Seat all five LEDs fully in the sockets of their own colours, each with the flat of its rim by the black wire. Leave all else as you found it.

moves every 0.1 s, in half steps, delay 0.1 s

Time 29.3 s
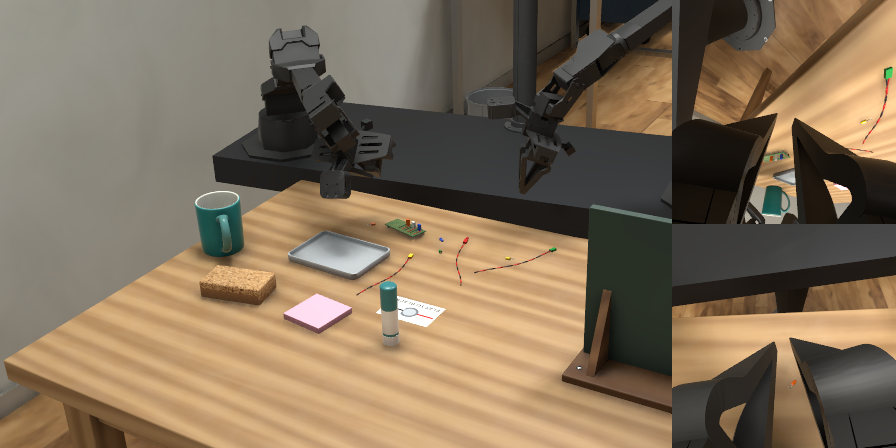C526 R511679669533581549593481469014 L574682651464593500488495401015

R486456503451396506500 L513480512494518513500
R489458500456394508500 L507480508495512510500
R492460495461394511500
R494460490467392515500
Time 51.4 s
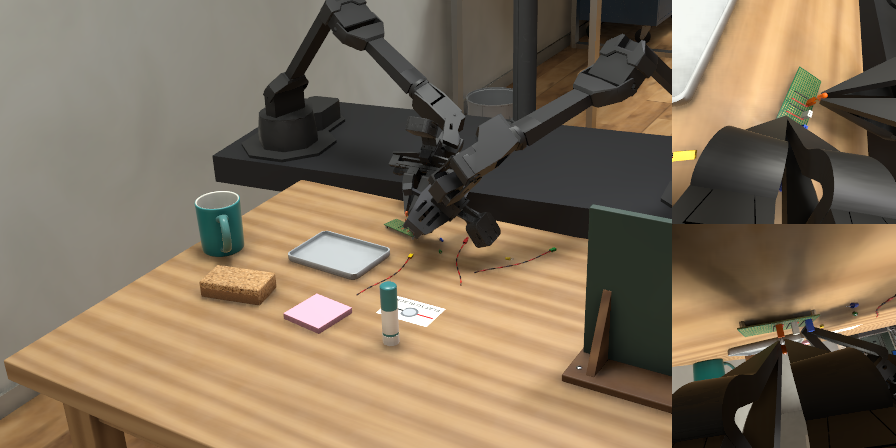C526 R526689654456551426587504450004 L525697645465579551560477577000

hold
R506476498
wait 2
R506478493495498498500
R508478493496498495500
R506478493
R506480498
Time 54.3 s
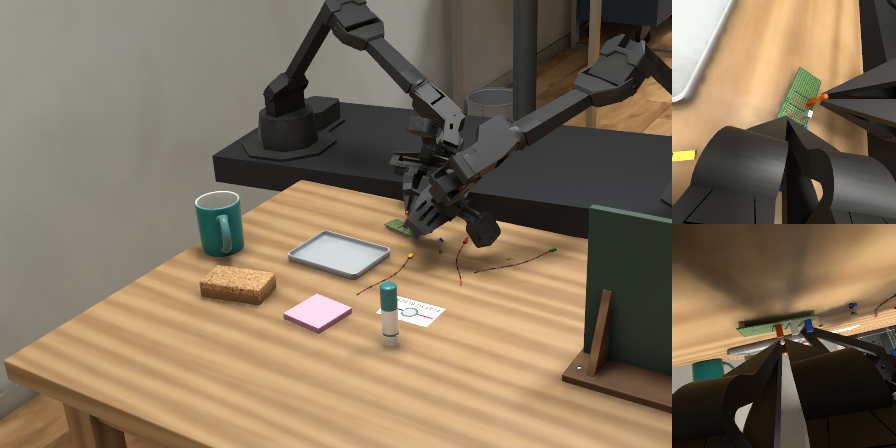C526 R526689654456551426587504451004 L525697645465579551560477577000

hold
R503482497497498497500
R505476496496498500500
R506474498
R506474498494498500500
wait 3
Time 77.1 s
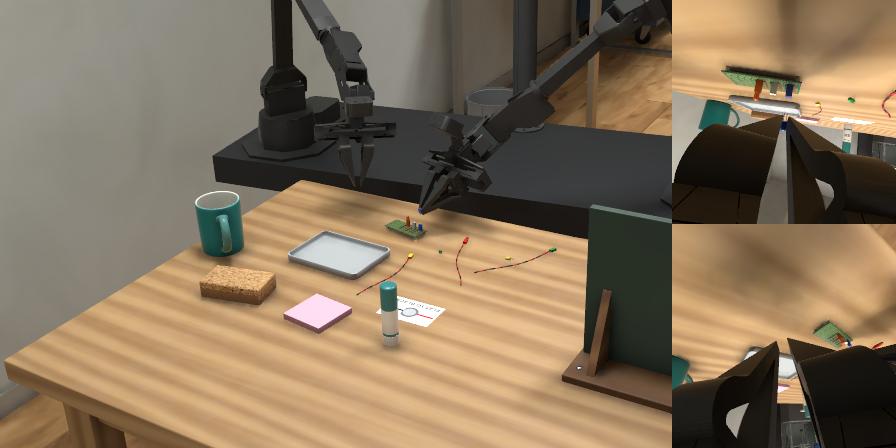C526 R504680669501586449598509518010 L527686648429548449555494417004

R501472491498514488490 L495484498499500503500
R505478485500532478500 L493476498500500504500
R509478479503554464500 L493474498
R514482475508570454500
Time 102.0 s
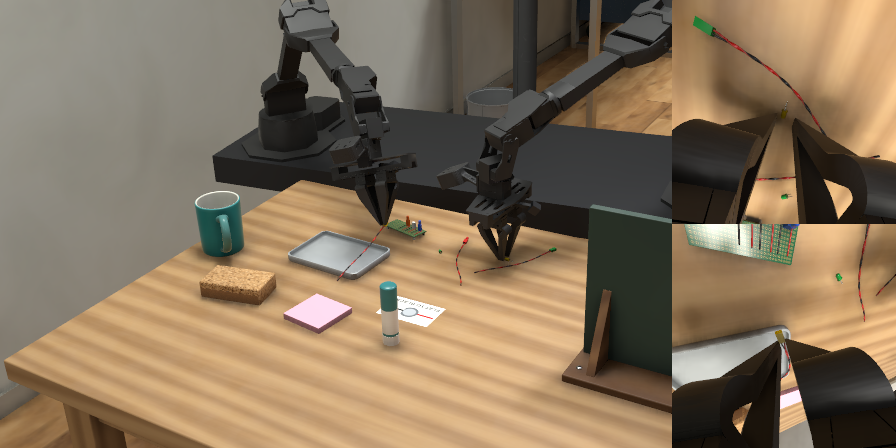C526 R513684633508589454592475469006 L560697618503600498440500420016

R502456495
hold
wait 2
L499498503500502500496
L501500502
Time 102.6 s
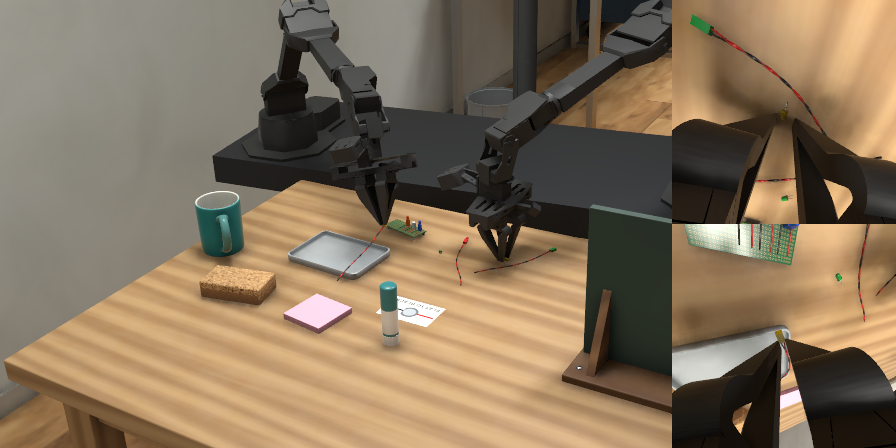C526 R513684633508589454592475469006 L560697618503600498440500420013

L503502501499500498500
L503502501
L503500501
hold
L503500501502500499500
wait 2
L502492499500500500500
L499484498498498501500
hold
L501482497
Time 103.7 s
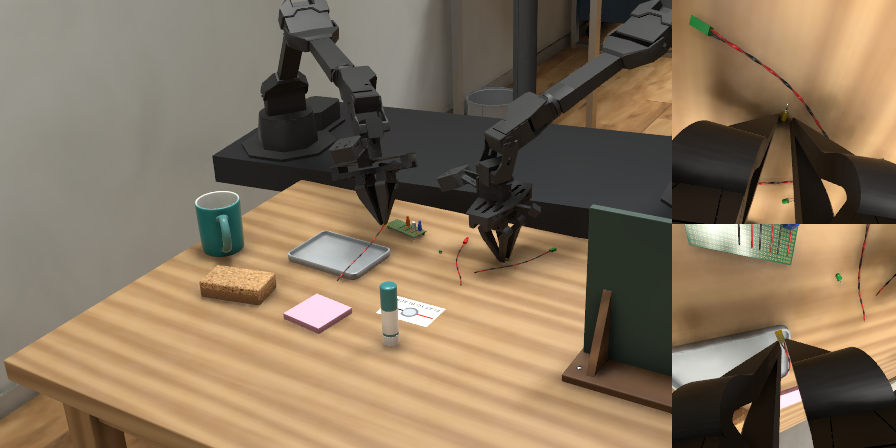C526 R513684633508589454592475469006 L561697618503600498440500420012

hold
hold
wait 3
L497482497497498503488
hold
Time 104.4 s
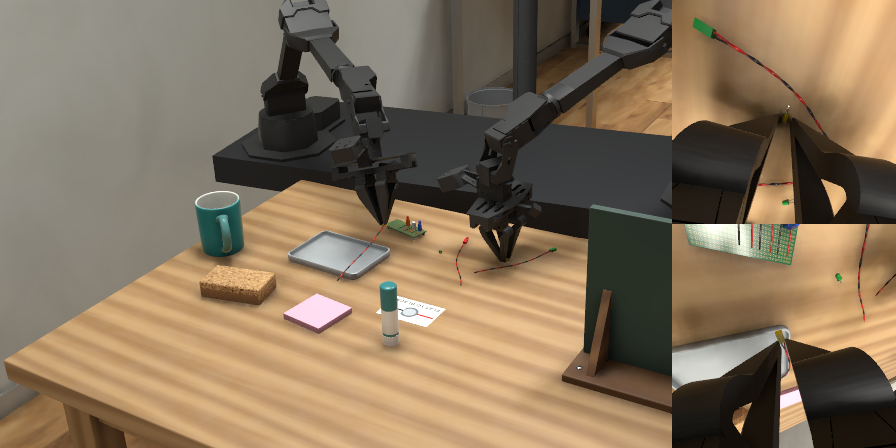C526 R513684633508589454592475469006 L561697618504600498440501420012

hold
L497482497499500503500
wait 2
L495482498
hold
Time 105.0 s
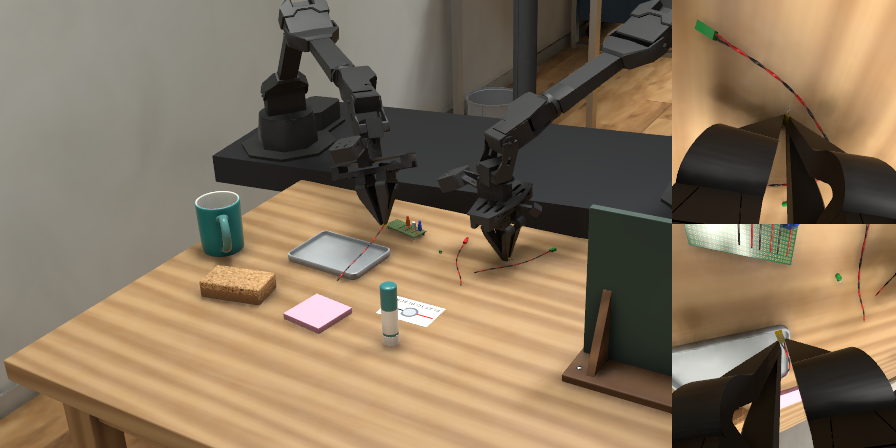C526 R513684633508589454592475469006 L561697618505600498441501420004

hold
R504418494489498489500 L486446503497506514500
R508380493489498478500 L477412513497516525500
R520358496492498456500 L461378532494534541500
R532344500492498435500 L444356550491550555500
R545356504490500418500 L430354568489566560500
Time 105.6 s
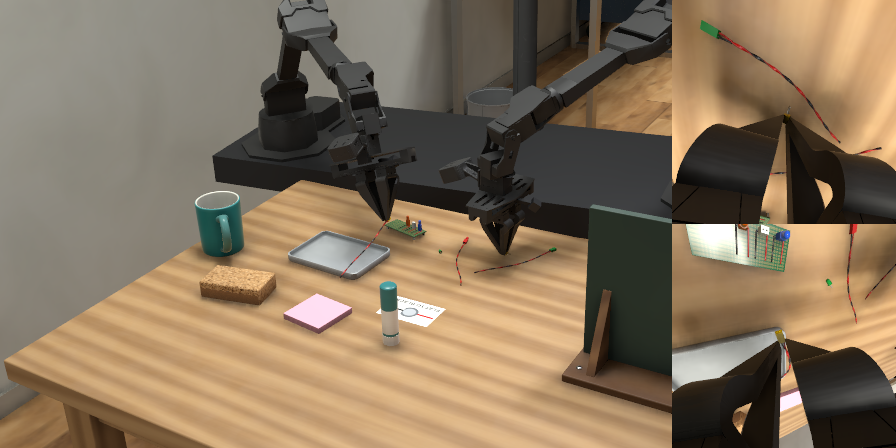C526 R514680634515589457590469469006 L560693619499600498435498424004

R552374506488504413500 L422366575492572557500
R548396507486510420500 L431402572513572544500
R541410506486516430500 L446432566533568535500
R533420507485516446500 L446426566534568543500
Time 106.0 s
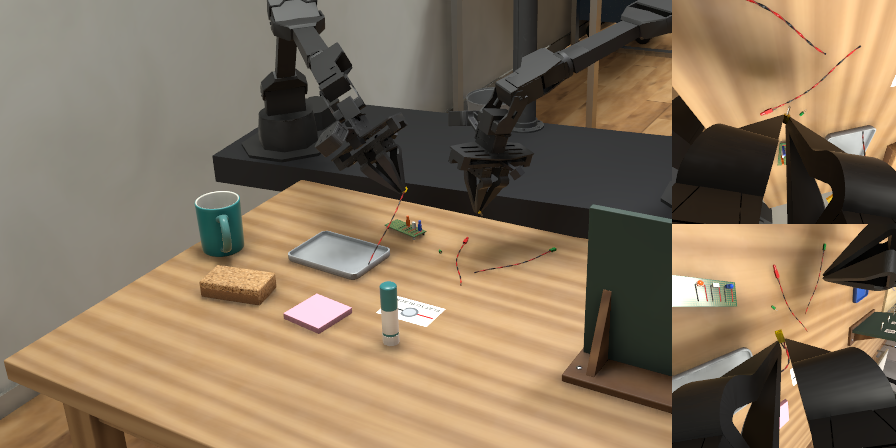C526 R522669635550575456570436469006 L550679630474596503414478453004

R524426506487514460500 L446418570524568555500
R513432506 L438414578510564569500
R506434504488506485500 L434416579501558575500
L439438571497548570500
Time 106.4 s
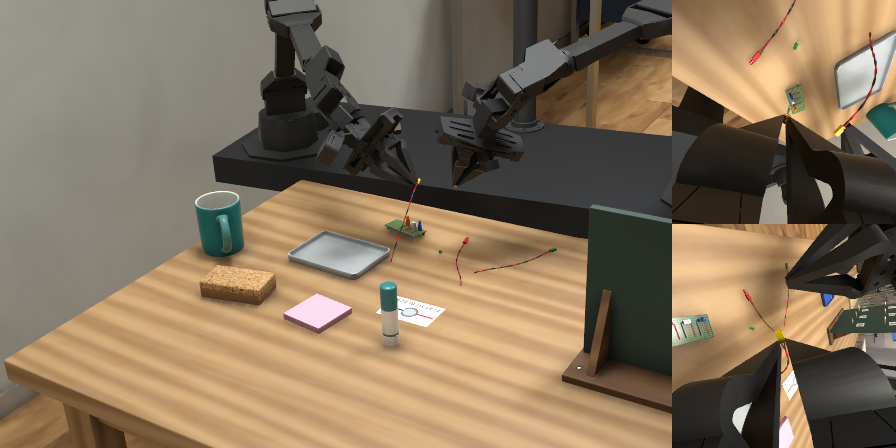C526 R527667635562561451551421466006 L542671641459586531409462485004

L444460556495538560500
L455472522497524542500
L466478490
L477488479500502511500
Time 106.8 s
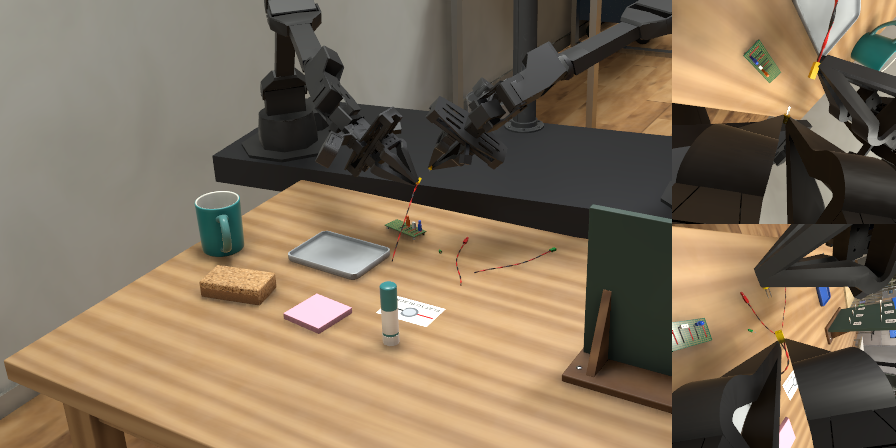C526 R527667636563560450549420465006 L533666650443571541424435506004

hold
hold
L491482493500500506500
L493482494
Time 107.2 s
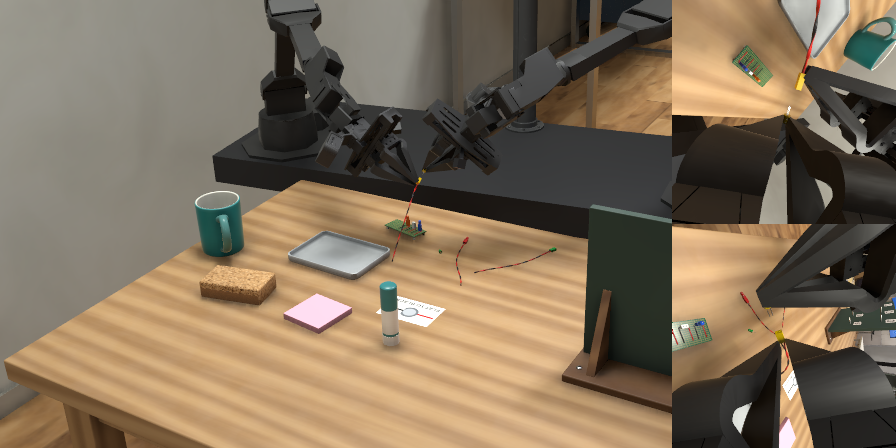C526 R527667636563560450549420465006 L531667648441569542426433507004

hold
hold
hold
R502444499490500495500 L496488495503498507500
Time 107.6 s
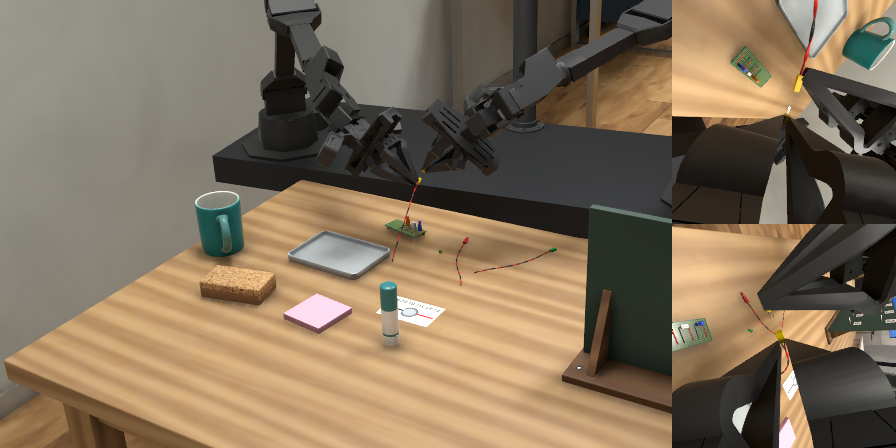C526 R527667636563560450549420465006 L531667647441569543427432507004

R500450500 L495492493504498511500
R499452498 L496494489507498512500
R499452498492500497500 L497496486509496512500
L497494486509496512500
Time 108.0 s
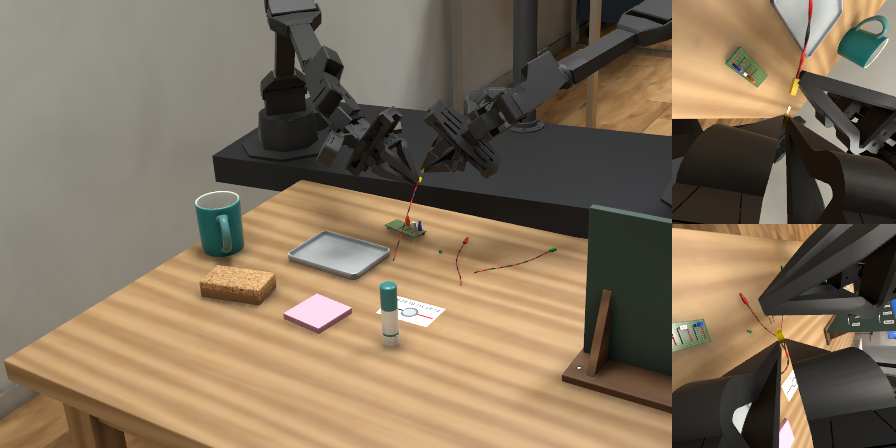C526 R527667636563559450549420466006 L530667647438565544430429506004

R497454499 L496494489506496510500
L494490490505498509500
L492486490503498507500
hold
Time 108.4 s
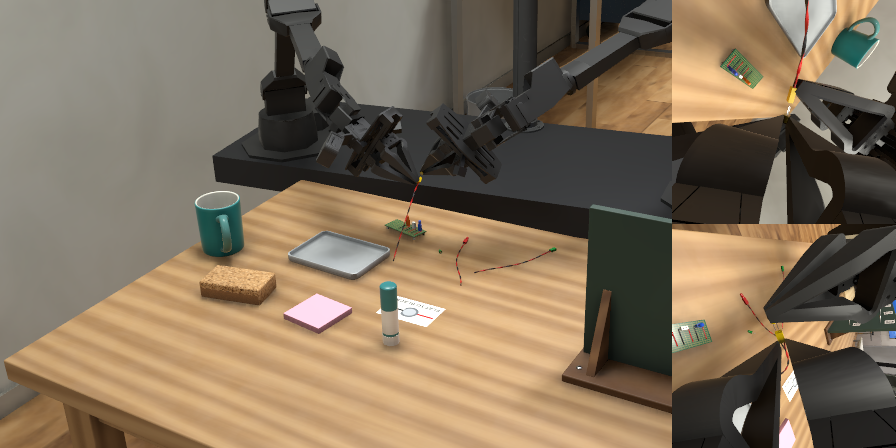C526 R527667636563560451549420466006 L530667645435561546433426503004

L493482494
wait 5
L498478494
L500476494
L499476496
L496478500498500505500
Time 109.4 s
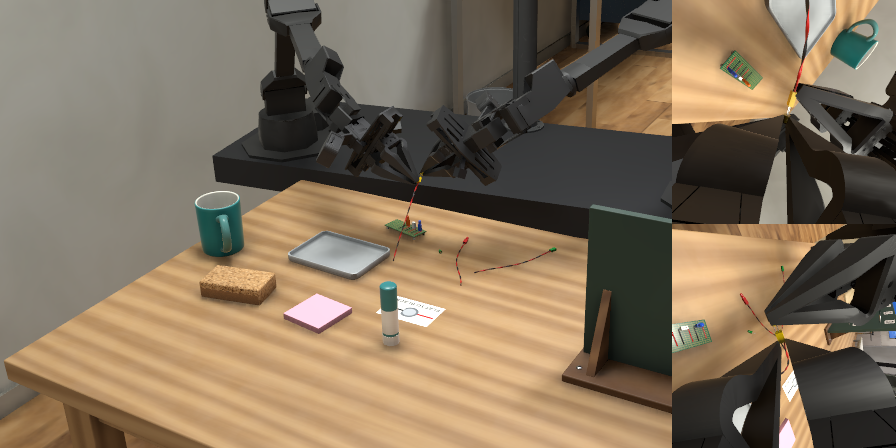C526 R527667636563560451549420466006 L530667645435560546433426502004

L494480500495500504500
hold
L496478500
L496476495500498506500
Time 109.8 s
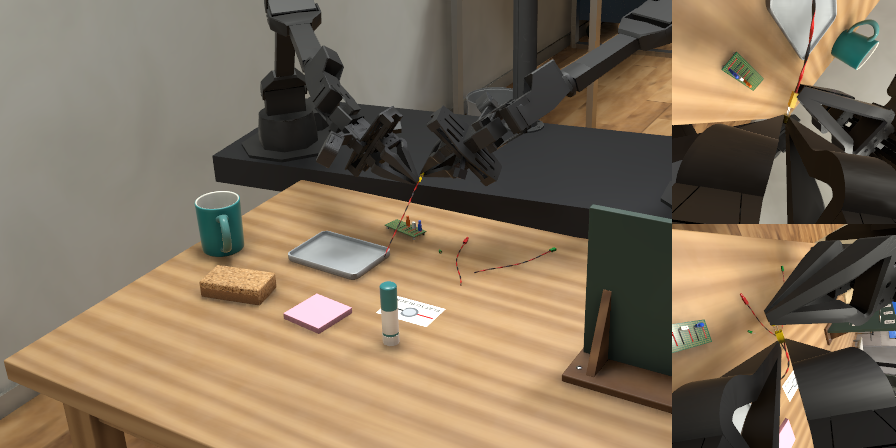C526 R527667636563560451549420466006 L530668645435561545433426503004

R501452497 L495474493
R504452500 L496474491
L496478491
R509452501492498497500 L495480491496498506500
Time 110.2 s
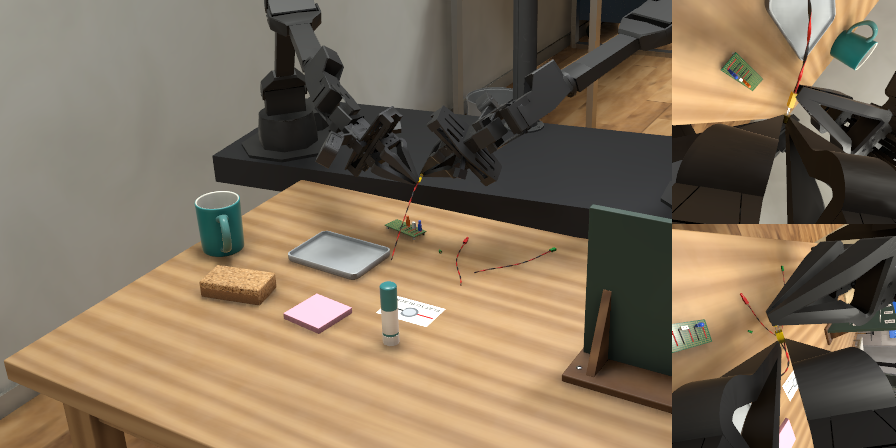C526 R527667636563560451549420465006 L530667644435561545433426503004

R510452503 L494480490
R512452504 L495480487495496504500
hold
R512452504
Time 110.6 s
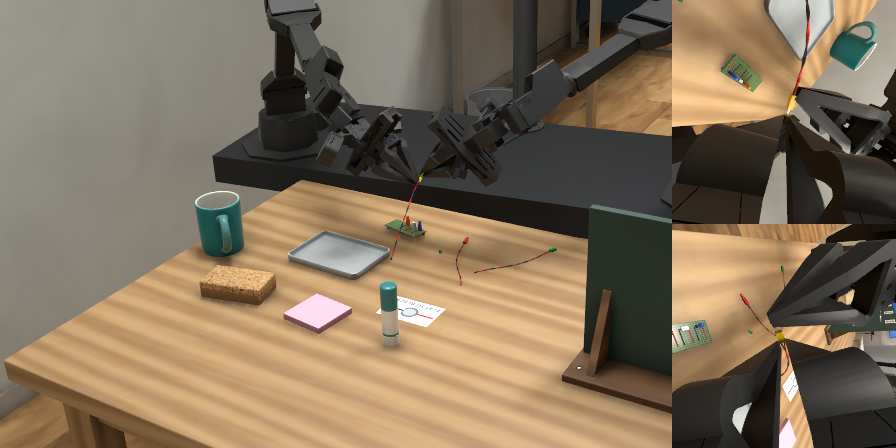C526 R527667636563560451549420465006 L530668644435561545433426503004

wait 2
L496478489
L495480487496496506500
R514452503492496497500 L495480482
R517452506 L496480478494494507500
R521452509 L496480474493494505500
R526452511492494497500 L496482467493492505500
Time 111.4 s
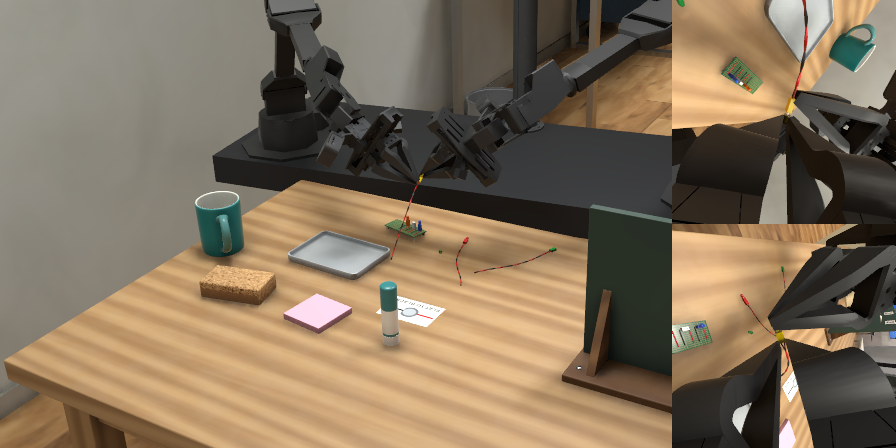C526 R528667636563560451549420465006 L529668643434561544433426504004

R534452517492492497500 L497482458493490505500
R543452522494490496500 L499482449494486507500
R555452530494486496500 L500482434492484507500
R566450537496484495500 L504482421492480507500
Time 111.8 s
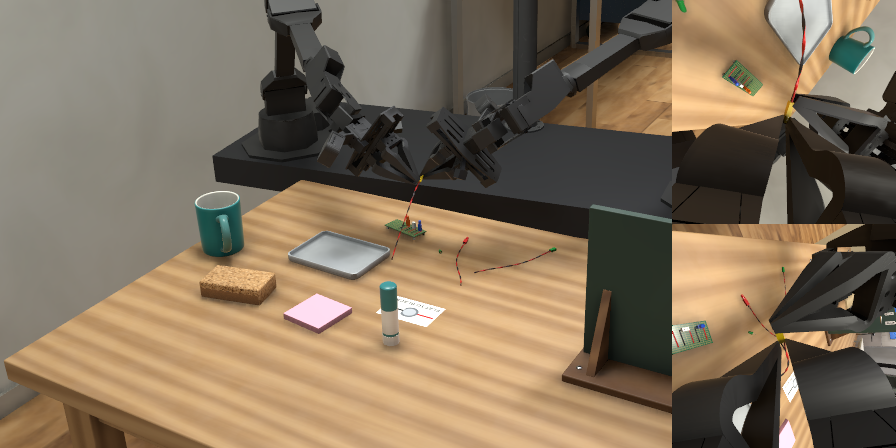C526 R528667636563560451549420466006 L529668643434562543433426504004

R568450538 L506482421
hold
hold
L507482429
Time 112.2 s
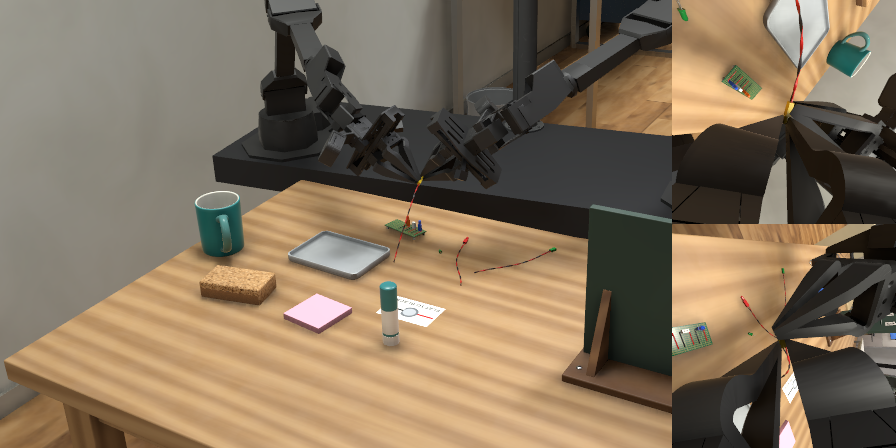C526 R528667636563560451549420465005 L529668642433562541433426504004

R564454537494484496500
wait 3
R524452512492494497500 L500480468496492506500
R493452492490502497500 L496478500498500505500
R484452487490504497500 L496478506498502505500
R484452487
hold
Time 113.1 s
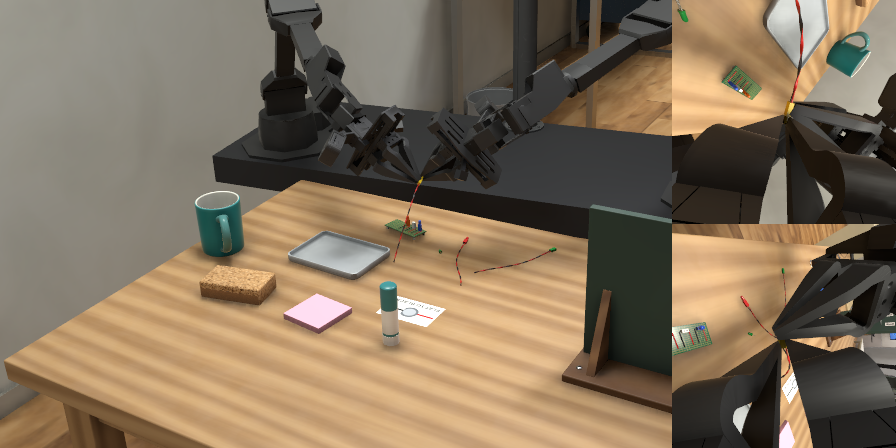C526 R528667636563560451549420466005 L529668642433562541434425504004

hold
hold
R489452489 L495470504498500505510
R492454490 L496464500497500508509
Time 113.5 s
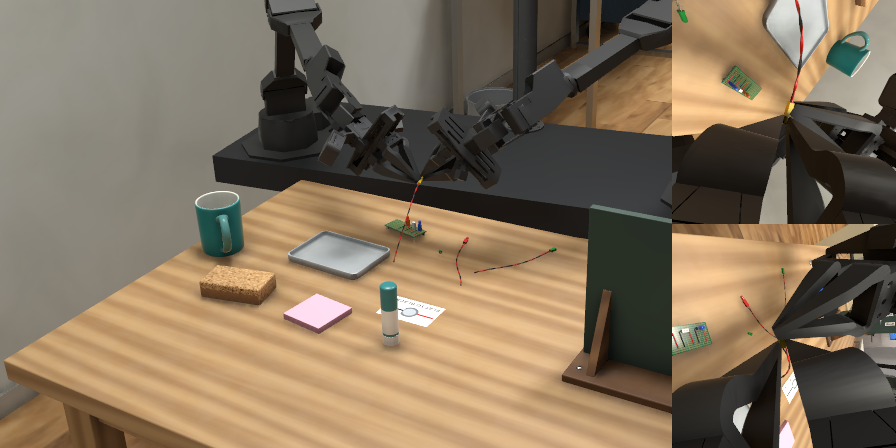C526 R528667636563560451549420466005 L529668642433562541434425505012

R495454493490502497500
L497462497
R501454497
hold
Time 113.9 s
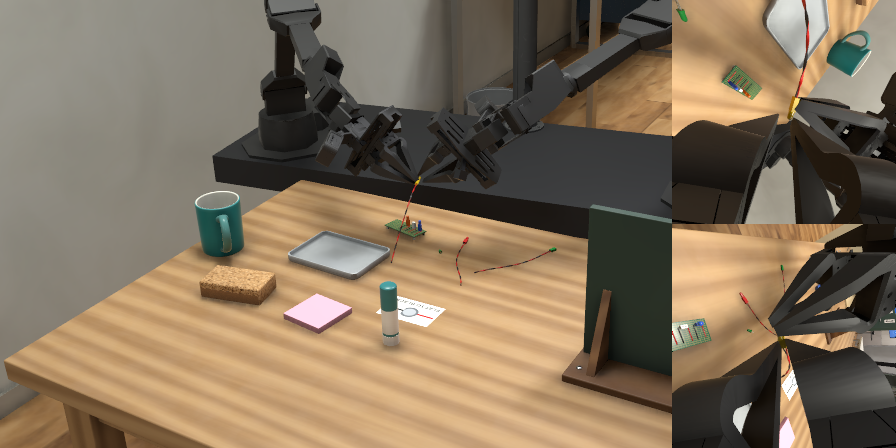C526 R527667636563560450549420465005 L529668642433562541434425505013

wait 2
L504450505
L514438514497498510500
L521430522
L525426527
L518432523
hold
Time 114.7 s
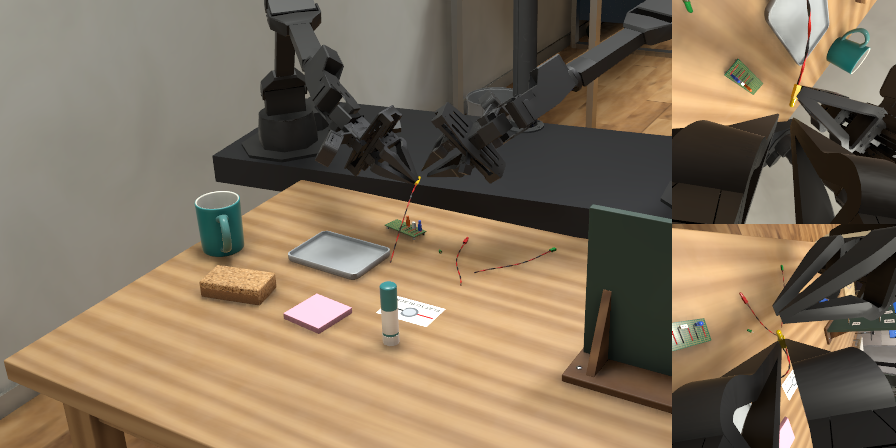C526 R527666636563560450549420465005 L532666644433562541434425504013

L505450509497500510500
hold
hold
R502472493495496504500 L515478488495500493503
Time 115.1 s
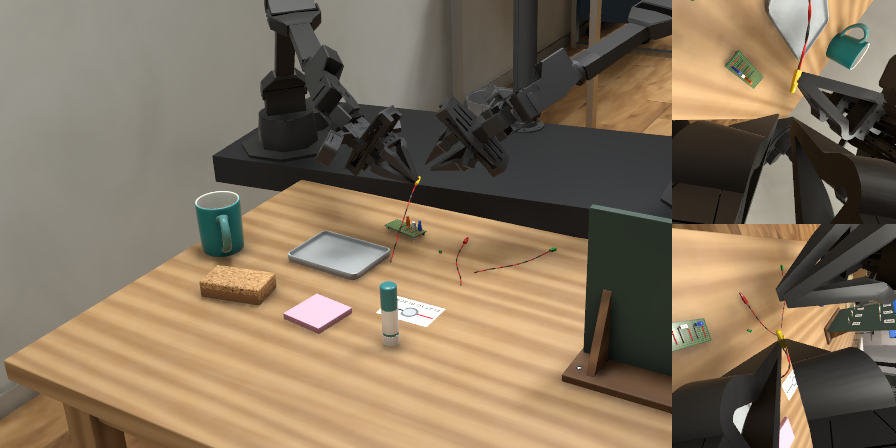C526 R527666636563560450549420465005 L533664645433562541434425505013

R500488489498492516500 L532502472494500474500
R498504484500488528500 L557520454490498452500
R496524480503484542500 L577530438482492438500
R493534477502484555500 L591528435471484432500
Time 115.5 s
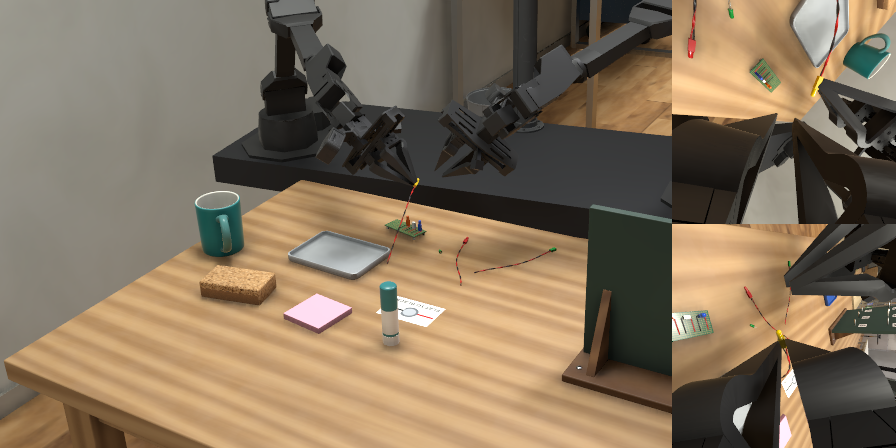C526 R526669634557568454560427467005 L540669641448576538419442506016

R490540474502486566500 L593516436458476437500
R490548474498490572500 L585508441446470450500
R490554474493496571500 L570500447439468466500
R493558477490500564500 L563510452452472465500
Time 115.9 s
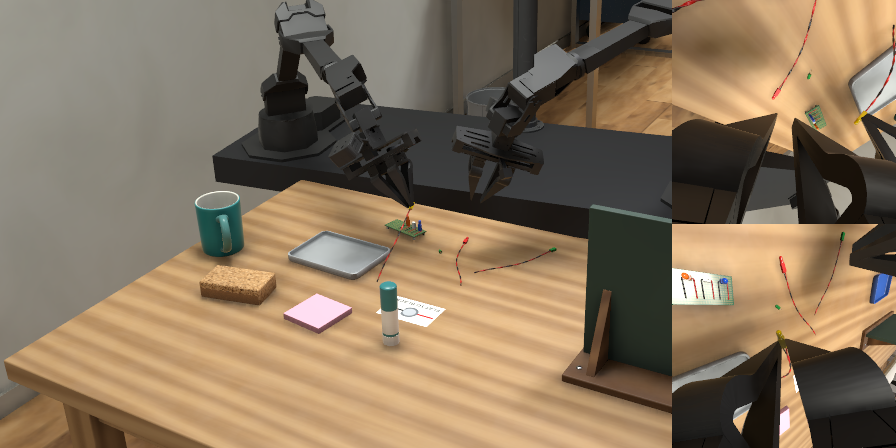C526 R524677631536584459581451469005 L553677632473595517404472502016

R498558477488502552500 L557524454471476458500
R502552478488502535500 L548524464486480458500
R506544476 L536524475492484462500
R505528474 L516512485
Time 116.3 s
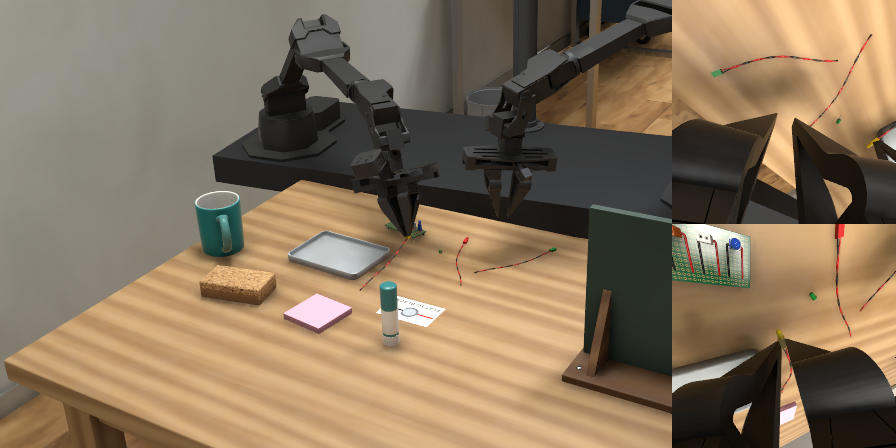C526 R523689629511589456591474469005 L563682626494600499401494491016

R503514475
R503500480 L497492497
R502490484493500498510 L493488498498500501500
hold
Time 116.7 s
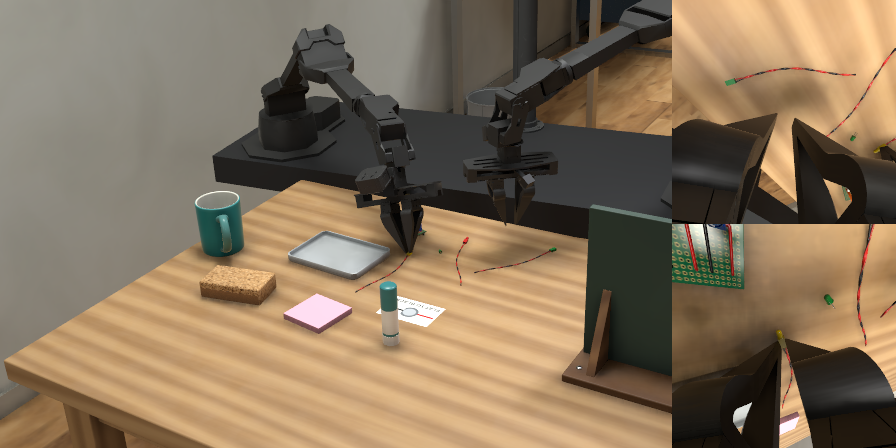C526 R523695627509589456592475469005 L565684625502600498401502489016

hold
R498482490
hold
hold
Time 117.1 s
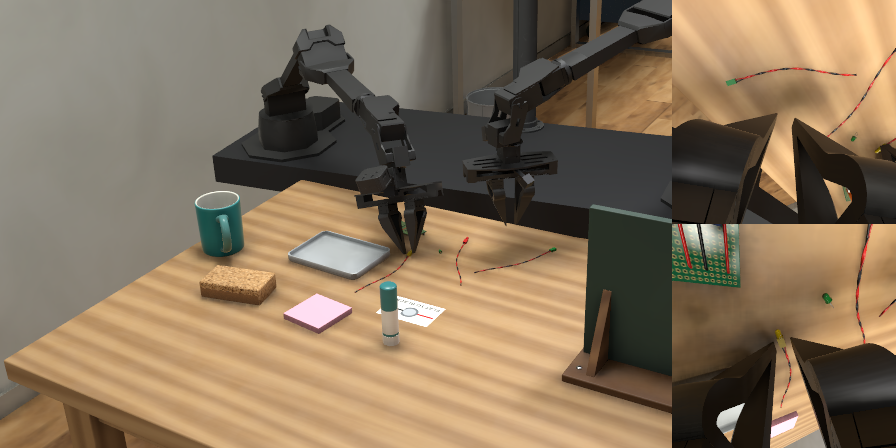C526 R523695626509589455592475469015 L565684625503600498401502489016

hold
hold
hold
hold
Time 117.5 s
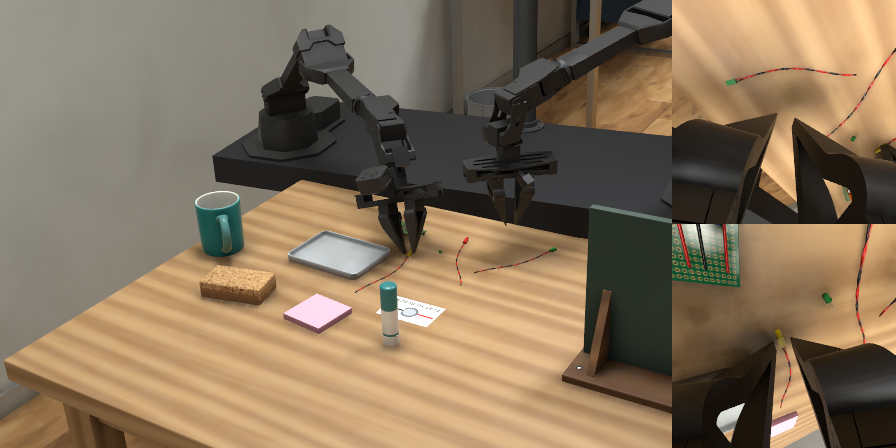C526 R523695626509589455592475469015 L565684625503600498401502489016

R501424497492500497500 L494482500498500505500
R501368508490498495500 L491476499497500508500
R494328534492496497500 L473462502492500523500
R486298563497494497500 L447450508485502538500
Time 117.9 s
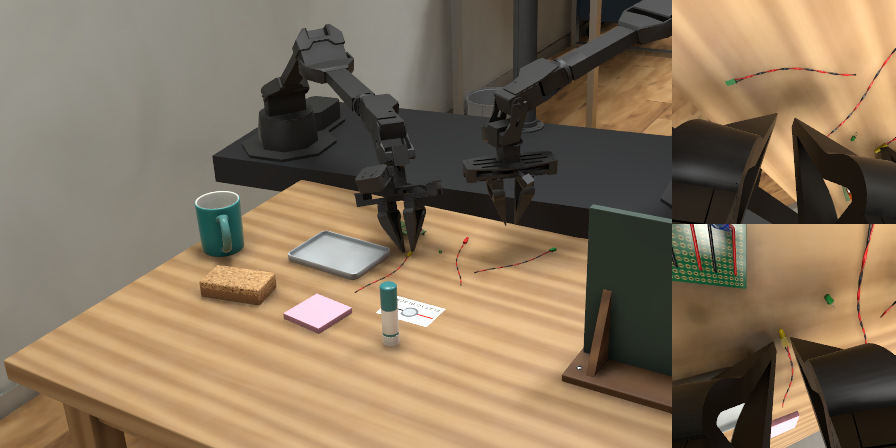C526 R523693628509590457592476469015 L564684624502600497401502489016

R474306598503490497500 L407462515482502548500
R466336627507486497500 L373480521485502544500
R461370648506484498500 L369498523495500521500
R458398658501484497500 L379518521504500494500
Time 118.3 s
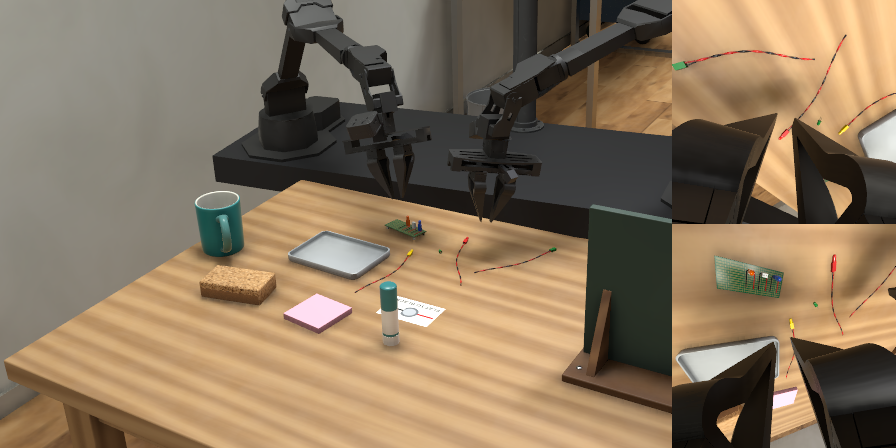C526 R519673642510592463594479473015 L552683626483598490402482490016

R454426664499484498500 L408524517510500475500
R455450666502484499500 L433524515510498470500
R451478667511484502500 L453520512510498475500
R452502664521484505500 L468518510506498483500
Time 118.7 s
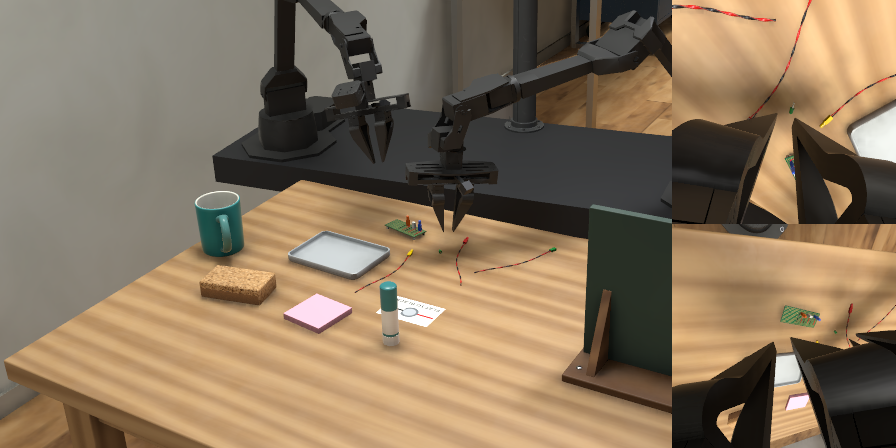C526 R512667667512594469596482480015 L538688628495600495401495489016

R454526647528486506500 L479510508
R458544624530488506500
R469556587526492505500
R480560555519494504500
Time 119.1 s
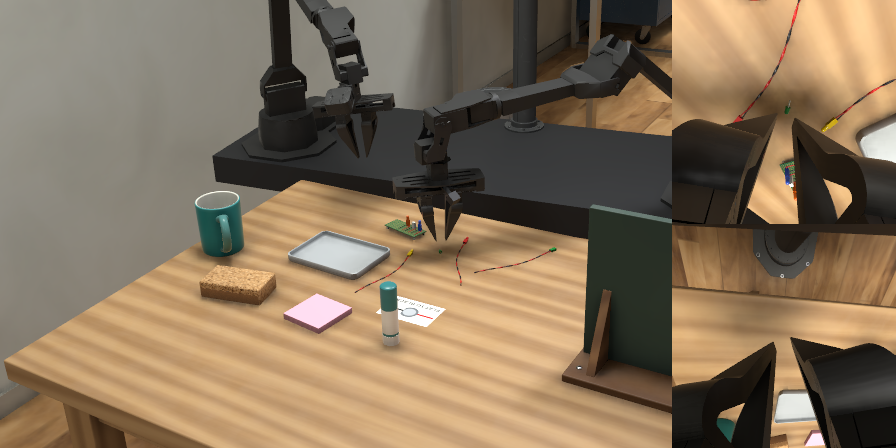C526 R505676689509599487598489485015 L536692629502600497401502488016

R489540528 L492482501
R496524512504500500500
hold
hold
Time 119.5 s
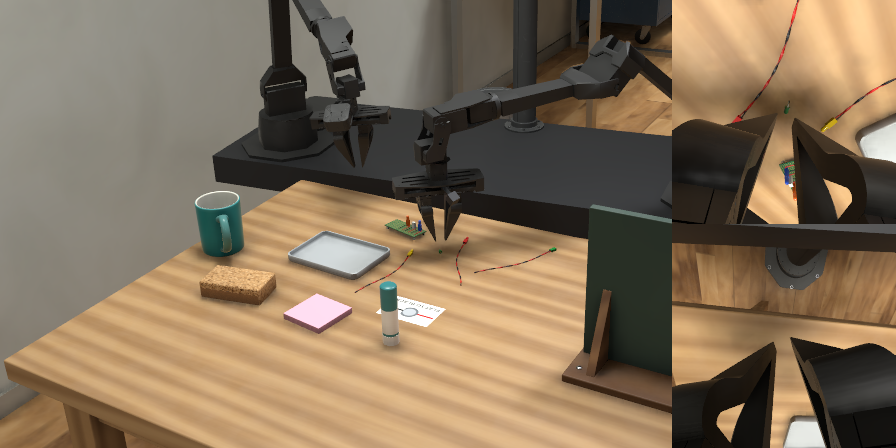C526 R503682694507600493599492486015 L535692629502600497401502488016

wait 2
R501494497497500499500 L491476499498500511500
R501490497497500497500 L489474498496498519500
R503488497 L491498499498498516500
L494508500500498511500
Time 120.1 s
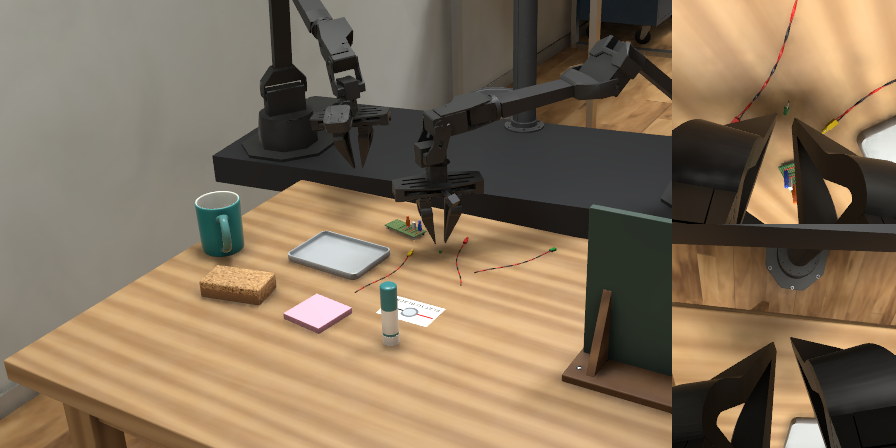C526 R503682694507600494599492486015 L535694629502600497401501488016

L495500498
R500488496
L497490497500500504500
hold
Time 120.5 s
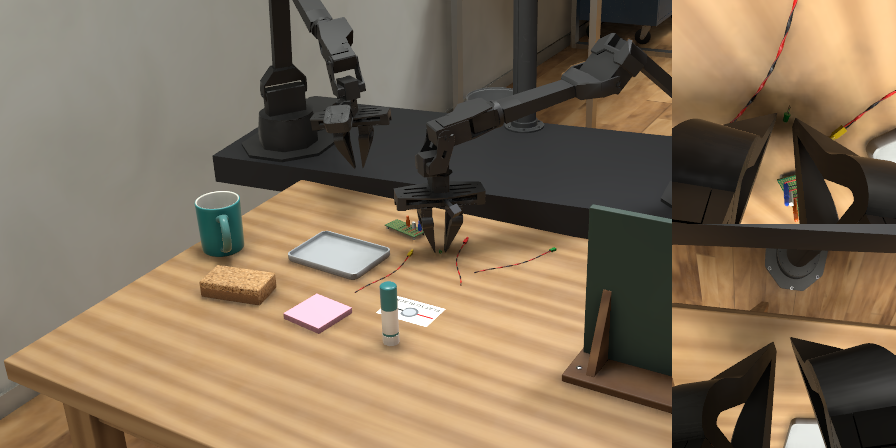C526 R503682694508600494599491486015 L535698630499600497401499488017

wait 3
L492486497498502505495
L489484498498504505500
hold
L490486497
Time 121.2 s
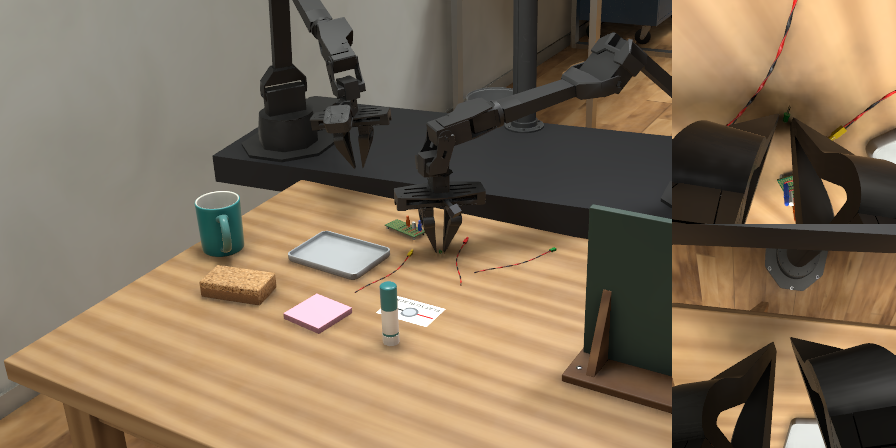C526 R503682694508600494599491486015 L535698630499600497401499488012

L490486497
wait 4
L490486497498502505488
hold
hold
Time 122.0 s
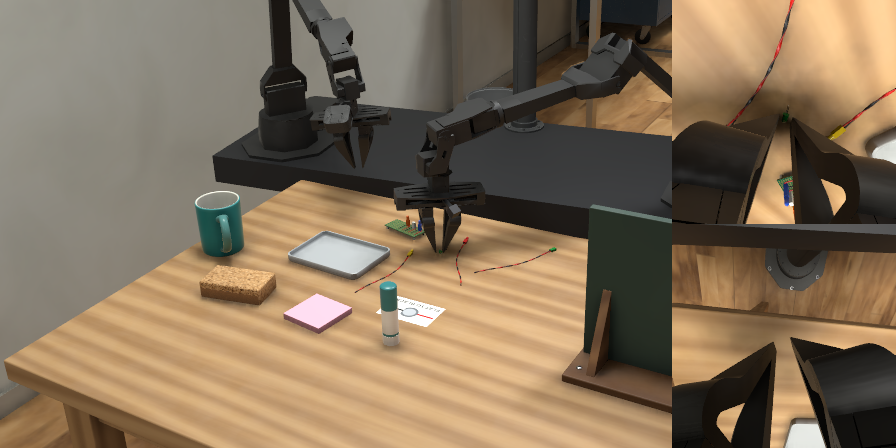C526 R503682694508600494599491486015 L535698630499600497401498489004

hold
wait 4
L493446503497496510500
L491408510494490517500
L489386526494476528500
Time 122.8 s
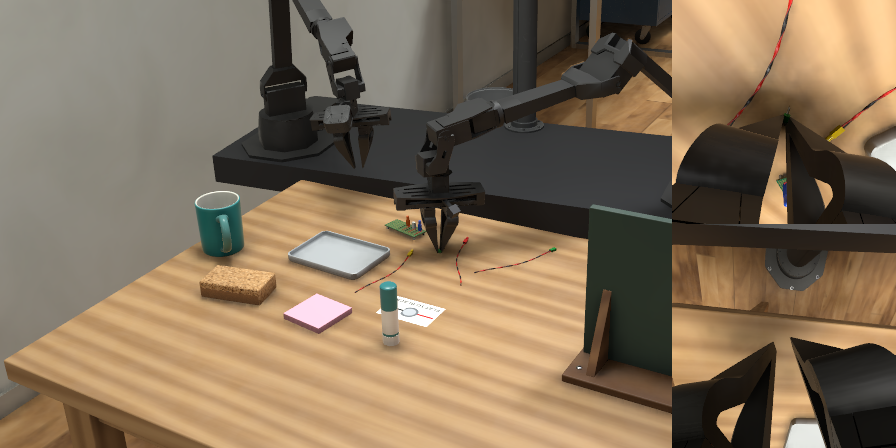C526 R503683694508600494599491486015 L535698629499600497401498488004

L482370543494462539500
L478380564497444548500
L477398580504432550500
L479416594511424545500
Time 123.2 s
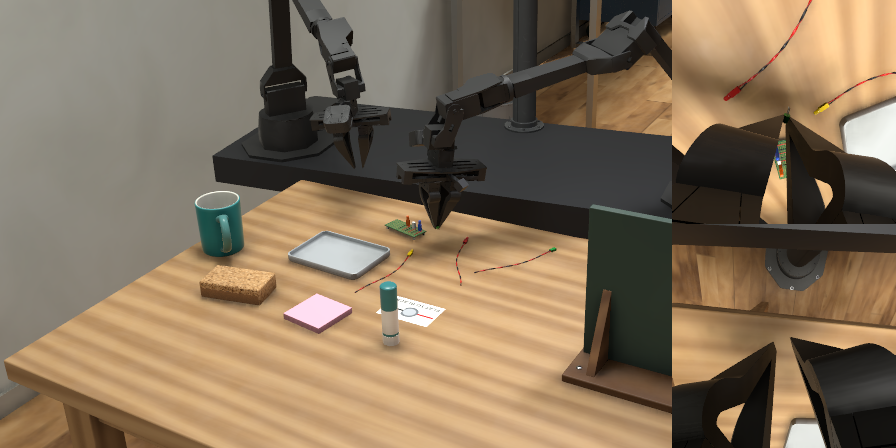C526 R503683694508600494599491486015 L534688636486599493408484465004

L479432600518420536500
L477460601520416518500
L477486597522418500500
L479496590516422487500
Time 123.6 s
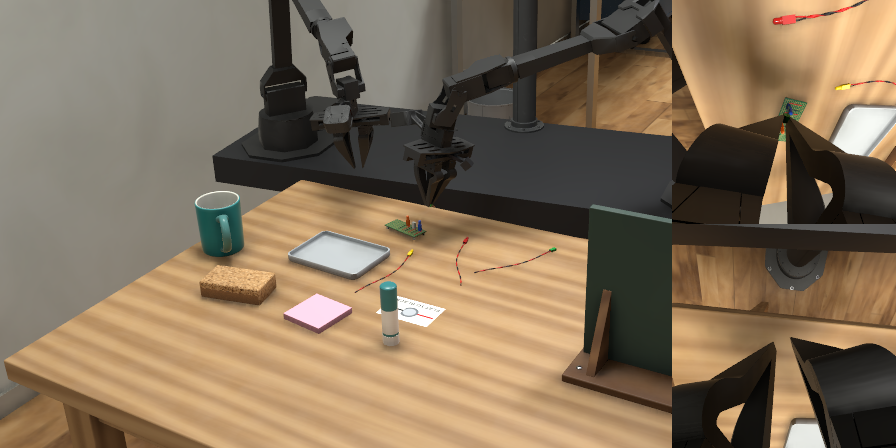C526 R503683694508600494599491486015 L531684650476597493436479426004

L482514582512430476500
L486522570507438474500
L488528558503448475500
L492536540502464482500
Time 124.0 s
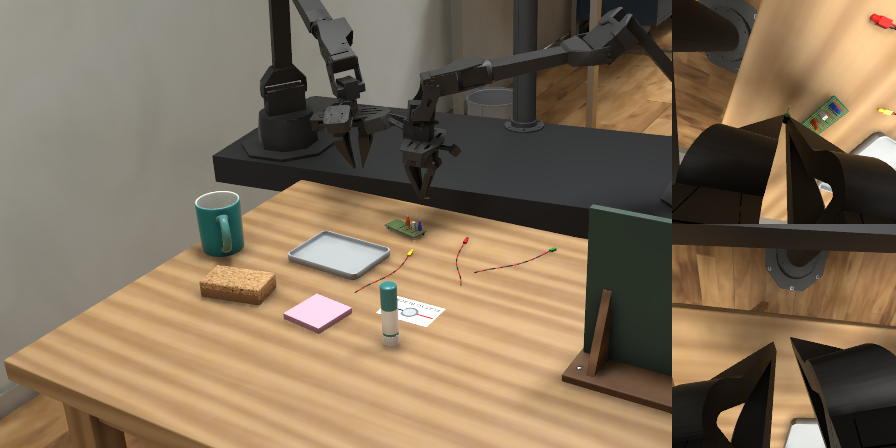C526 R503683694508600494599491486015 L529688662492599493469491405004

L495544526500480489500
L496538512
L493526505
L493512503
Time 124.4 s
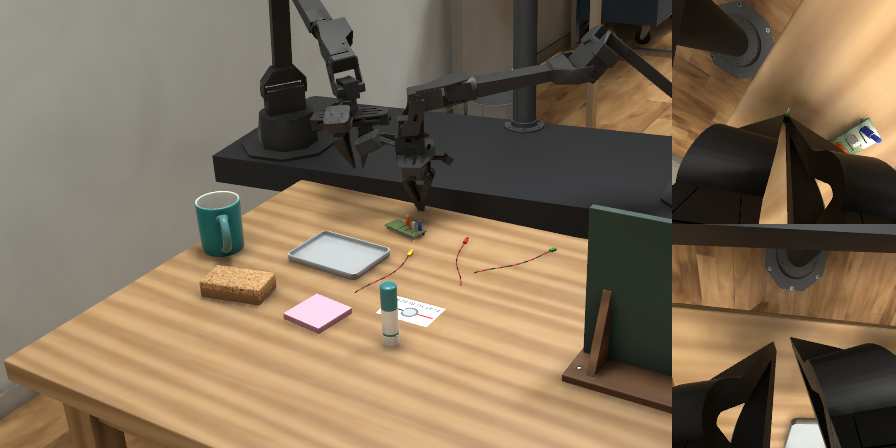C526 R503683694508600494599491486015 L529696666501600493480493402004

L494504502501500502512
hold
hold
hold
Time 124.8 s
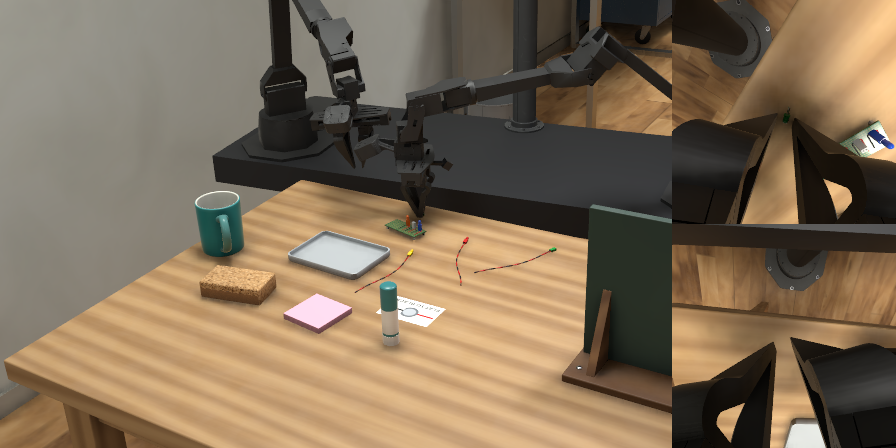C526 R503683694508600494599491486015 L529698666500600493480493402015

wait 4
R512470480487516494500 L505446492501494513500
R525458465479534489500 L517406478501488523500
R542462449474560482500 L543384456503478535500
R556472440472576477500 L561372431504466548500
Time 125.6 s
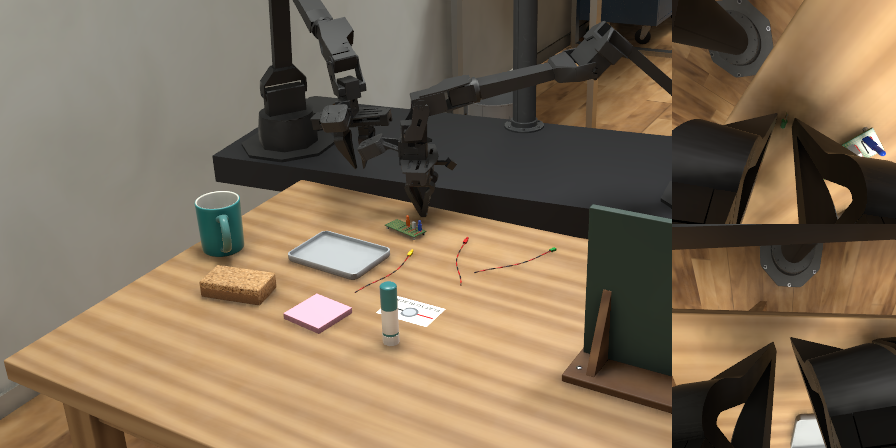C526 R505682692508599490596489475015 L531697665499600493483493402016

R566482432476590471500 L586386413505454552500
R571490429483594468500 L607412399506446549500
R573500429497596469500 L621434391506440538500
R573502429507596474500 L629448384506436528500
